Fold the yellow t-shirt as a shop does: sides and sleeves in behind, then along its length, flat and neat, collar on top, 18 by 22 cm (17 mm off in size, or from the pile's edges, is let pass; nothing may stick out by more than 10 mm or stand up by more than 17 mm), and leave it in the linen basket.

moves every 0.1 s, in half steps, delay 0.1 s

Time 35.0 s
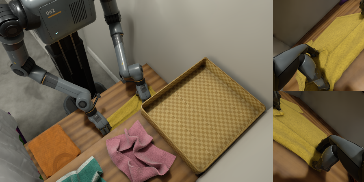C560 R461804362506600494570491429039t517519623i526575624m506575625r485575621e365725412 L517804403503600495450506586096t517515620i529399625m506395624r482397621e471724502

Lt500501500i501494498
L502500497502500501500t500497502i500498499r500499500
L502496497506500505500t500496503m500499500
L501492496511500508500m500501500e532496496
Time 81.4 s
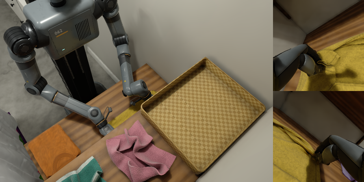C560 R484801337533587463558450435000t517547620i524558625m506557625r487550621e373752400 L533801384505600497410505544002t518459621i525442623m506439624r486441621e483751483

L495500504498500496500t504475487i499516493m500507497
L496500502498500496500t505476486i499518492m500507497r500501500
L496500502t505476486r500502500
L496500502500500497500t505476486i498519492m500508497
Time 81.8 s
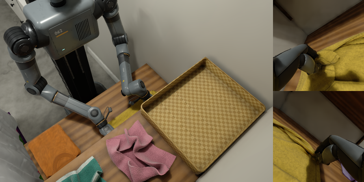C560 R484801337533587463558450435000t517547620i524558625m506557625r487550621e373752400 L532801384508600496411509544000t517453619i525442623m506442623r487443621e481752485

L496500502498500496500
Lt505475486i498520492r500501500
Lm500508497r500501500
hold
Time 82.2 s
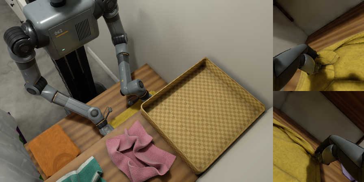C560 R484801337533587463558450435000t517547620i524558625m506557625r487550621e373752400 L531801385509599495411511544000t516453619i524442624m506443623r487445621e481752486

Lt505474485i498521491m500509496r500501500
Lr500501500
hold
Lr500501500
Lm500509496
hold
hold
hold
Lt506473485
hold
Lm500510496r500501500
Li498522490
hold
Lt506473484r500501500
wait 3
L501496498
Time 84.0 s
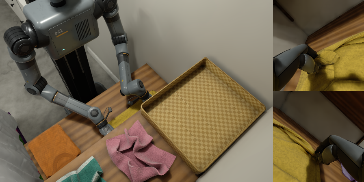C560 R484801337533587463558450435000t517547620i524558625m506557625r487550621e373752400 L531801385509599495411511544000t516453620i524442625m506443624r487448621e481752486

R501498498 L503492500500500497500
R502496497502500501500 L504488498498502496500
R502496497 L505486496498502496500
R504496498502500501500 L506484495498502496500
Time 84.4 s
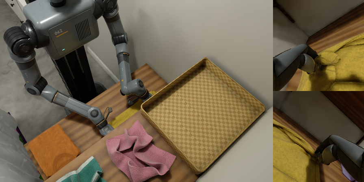C560 R484801336533587463558451435000t517547620i524558625m506557625r487550621e373752400 L532798384512599494412513545000t516453620i524442625m506443624r487448621e481752486

R502496497503500502500 L505480496498502496500
R502494497 L504478498497504493500
R502494497502500504500 L503478502496504492500
R504494495502500504500 L500478503494504491500
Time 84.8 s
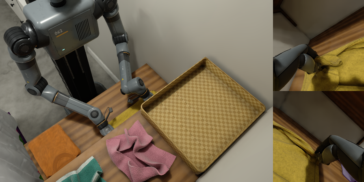C560 R485800336531588465559453434000t517547620i524558625m506557625r487550621e374752399 L533794384516598491413518546000t516453620i524442625m506443624r487448621e482751487

R504494495503500502500 L500474503494502491500
R504494495 L500476503494502491500e507498515
R504494495502500501500 L500476503495502489500
R504494495502500504500 L500480503497502490500
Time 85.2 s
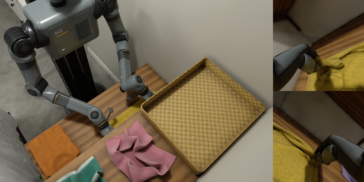C560 R486799335530589467559455433000t517547620i524558625m506557625r487550621e375752398 L534789384523597487416526547000t516453620i524442625m506443624r487448621e482751491

R504494495 L500480503496502492500
R502496497502500501500 L499482504495502494500
R501498498502500501500 L498484503496502495500
R501496498502500501500 L499486502496500495500
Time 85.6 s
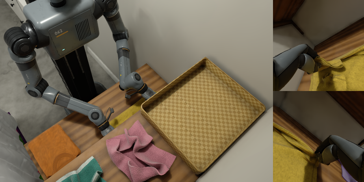C560 R486798334528590468560457433000t517547620i524558625m506557625r487550621e375752397 L534785385527595484418532547000t516453620i524442625m506443624r487448621e482751493

R501496498502500501500 L499490502498500496500
R501498498
L500498500
hold
hold
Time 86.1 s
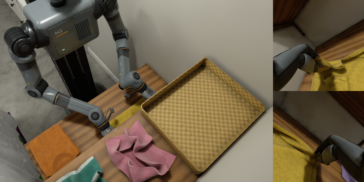C560 R487798334528591468560458432000t517547620i524558625m506557625r487550621e376752396 L534783385529594483418534547000t516453620i524442625m506443624r487448621e482751494

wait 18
R501500498502500501500 L505496496500502500500
R502500497503500502500 L509492491500506500500
R505500496503500502500 L514490488502508501500
R505500496505500504500 L516490484502508501500
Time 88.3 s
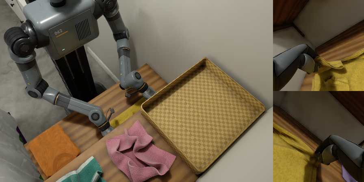C560 R487798333527592470561460432000t517547620i524558625m506557625r487550621e376751395 L535782383528594482420533550000t516453620i524442625m506443624r487448621e484751493

R505500494506500505500 L517490483502510501500
R506498492505500506500 L518490481500512503500
R506500492505500506500 L522488479500514503500
R507500490508500506500 L525488476500514503500
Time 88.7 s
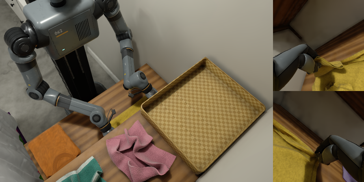C560 R488798332523594474562465430000t517547620i524558625m506557625r487550621e378751392 L539780379525595481424531557000t516453620i524442624m506443624r487448621e489749490

R508500489508500506500 L528492475502514504500
R507502490507500507500 L527494473502516504500m500511495
R507502490509500509500 L527492473503518502500
R510502490509500509500 L529494474503518502500
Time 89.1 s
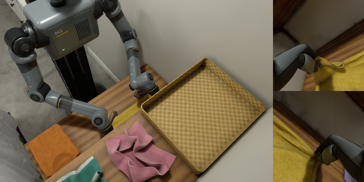C560 R490798330518596480564473428000t517547620i524558625m506557625r487550621e382749388 L545779374520596481431528567000t516453620i524442624m506443624r487448621e497746487

R510502490509500509500 L529496474502518504500
R510502490510500507500 L527500473502518504500e544476483
R510502490508500506500 L527502473502518504500
R507502490505500506500 L527506473503516502500
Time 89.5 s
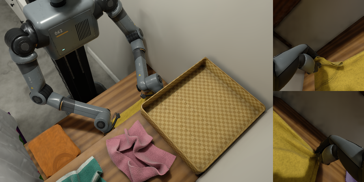C560 R492799328513598486565481427000t517547620i524558625m506557625r487550621e386748384 L551779368515597481440525576000t516453620i524442624m506443624r487448621e505742483

R500500500500500500500 L500500500500500500500
R498496506
hold
hold
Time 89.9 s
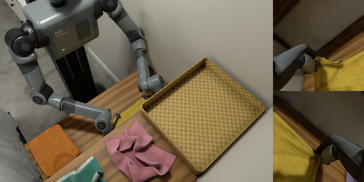C560 R492799328513598486565481427000t517547620i524558625m506557625r487550621e386748384 L551779368515597481440525576000t516453620i524442624m506443624r487448621e505742483

hold
hold
hold
hold
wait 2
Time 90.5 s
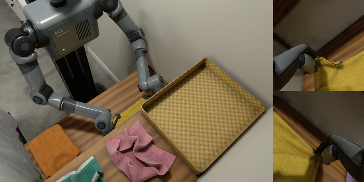C560 R492799328513598486565481427000t517547620i524558625m506557625r487550621e386748384 L551779368515597481440525576000t516453620i524442624m506443624r487448621e505742483

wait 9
Le484510496
Le462522488
Le451526482
L497502500e449524478
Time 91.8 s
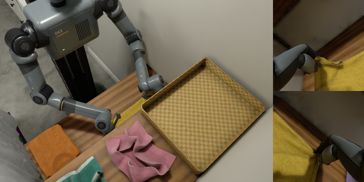C560 R492799328513598486565481427000t517547620i524558625m506557625r487550621e386748384 L551779368515597481440525576000t516453620i524442624m506443624r487448621e499745480

Le461518482
hold
L502500501
hold
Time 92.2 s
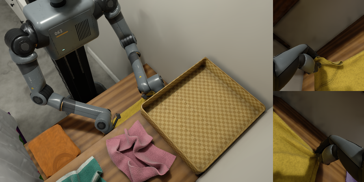C560 R492799328513598486565481427000t517547620i524558625m506557625r487550621e386748384 L551779368515597481439524576000t516453620i524442624m506443624r487448621e494748478

hold
hold
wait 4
R501500498 L505500496500502500500
R502500497502500501500 L509504491502504501500
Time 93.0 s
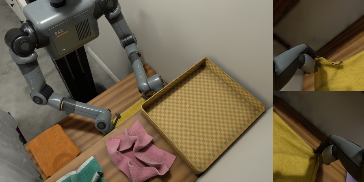C560 R492799328513598486565481427000t517547620i524558625m506557625r487550621e386748384 L551779368515597481440525576000t516453620i524442624m506443624r487448621e495747478

R504502495503500502500 L512508487502508501500
R505502494503500502500 L513512485502510501500
R506504492503500502500 L517512483502510501500
R507504493505500504500 L520514480503512502500
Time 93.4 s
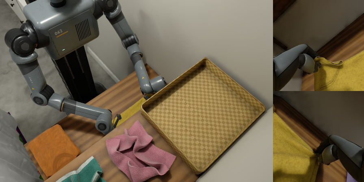C560 R493799326511599488566483426000t517547620i524558625m506557625r487550621e388747383 L554781365513597481444523580000t516453620i524442624m506443624r487448621e499745475

R507504493505500506500 L521518478503514502500
R506504492505498506500 L521520478503514502500
R506506492505498504500 L521524478503514502500
R506506492505500504500 L520524480503514502500
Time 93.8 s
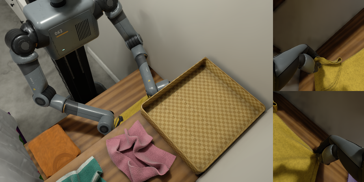C560 R494800325508599491566488426000t517547620i524558625m506557625r487550621e391746381 L558785361510598483451520585000t516453620i524442624m506443624r487448621e504742471

R507508493506500505500 L518526481503512502500
R506508492504500505500 L517526483502510501500
R506508492504500505500 L516526484502510501500
R505506494505500504500 L512526487503510502500
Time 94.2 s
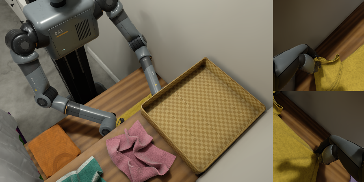C560 R495802323504600495567494426000t517547620i524558625m506557625r487550621e395744379 L562791356507599485460517590000t516453620i524443624m506443624r487448621e509736463

R504504495503500502500 L511524488502508501500
R502506497503500502500 L510522490502506501500
R502504497503500502500 L507516493502506501500
R502504497 L505512496
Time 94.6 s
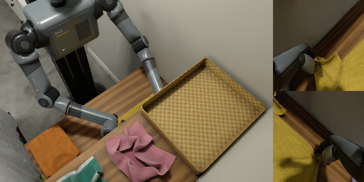C560 R496804323502600498567497426000t517547620i524558625m506557625r487550621e397743378 L564796354505599486464515592000t516453620i524443624m506443624r487448621e511733459

L501508498500502500500
hold
L500498500
L500498500
hold
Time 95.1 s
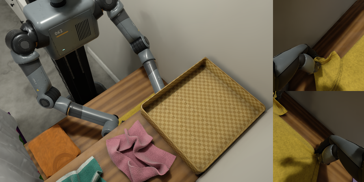C560 R496804322502600498567498426000t517547620i524558625m506557625r487550621e398743378 L565798353505599487466514593000t516453620i524443624m506443624r487448621e511732457

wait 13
R501500498t505526485i498477489
R502500497t503514493i499485493m500493496r500503500
R502500497t501496501i500496498m500500499r499508500
R502500497t500488503i500500499m500502500
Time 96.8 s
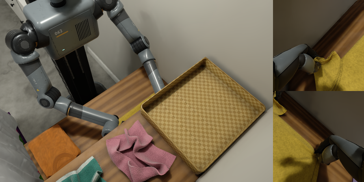C560 R496804322502600498567498426000t517547620i525558625m506557625r487553621e398743377 L565798353505599487466514593000t516453620i524443624m506443624r487448621e511732457

R504500495t500482504i500505500m500506500r499509500
Ri500503500m500504500r500504500
R502498497t500490501i501507500m500506500r499507500
R502500497t500498500i500502500m500502500r500502500
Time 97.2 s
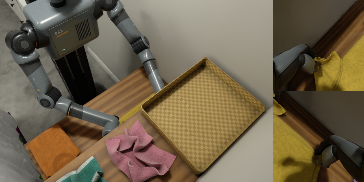C560 R497804321502600498567498426016t517530624i525562624m506562624r486562621e399742377 L565798353505599487466514593000t516453620i524443624m506443624r487448621e511732457

R502500497t500496499i501506500m500505500r499506500
R502500497t500499500i500502500m500502500r500502500
R504500495t500495500i501506500m500506500r499506500
Rt500498500i500502500m500503500r500503500
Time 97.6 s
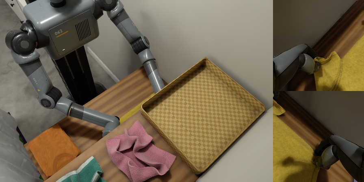C560 R498804320502600498567498426024t517527624i525567624m506567624r486567621e400742376 L565798353505599487466514593000t516453620i524443624m506443624r487448621e511732457

R502500497t500494500i501506500m500506500r499506500
R502500497t500498500i500502500m500502500r500502500
R504500495t500494500i501506500m500505500r499506500
Rt500498500i500502500m500502500r500502500
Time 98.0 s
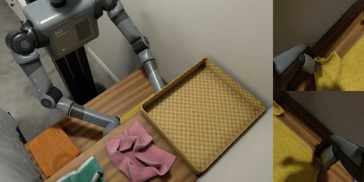C560 R498804319502600498567498426033t517522624i526572624m506572625r485572621e401741376 L565798353505599487466514593000t516453620i524443624m506443624r487448621e511732457

R501494498t500496500i500504500m500504500r500504500
R500488500
R500482500
R500478500
